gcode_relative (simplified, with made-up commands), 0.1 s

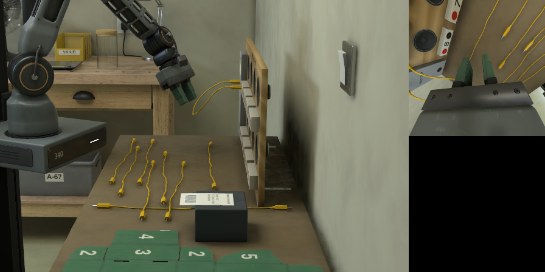R 403 279 182, 51 -2 -86, -43 -87 -24, 23. Base. Camera 1282 -1488 568, -41 88 -25, 91 42 1

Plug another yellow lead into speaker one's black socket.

G91 G1 X-9.7 Y-6.0 Z-14.2 A1.5 B5.3 C-4.8 S23.0
